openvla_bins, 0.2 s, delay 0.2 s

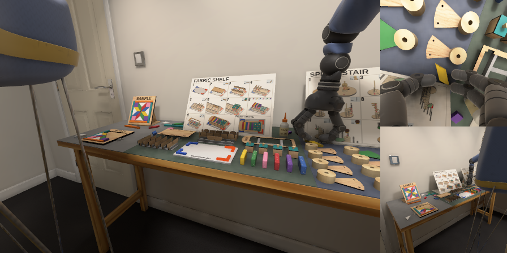R 457 47 628, -5 96 28, -98 -11 19, 29, tips 0 -27 159, 15 25 160, -15 25 160. Camera 254, -5 -96 -26

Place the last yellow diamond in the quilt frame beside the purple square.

127 132 129 128 128 128 49 128 128 128 128 128 128 128 128 128
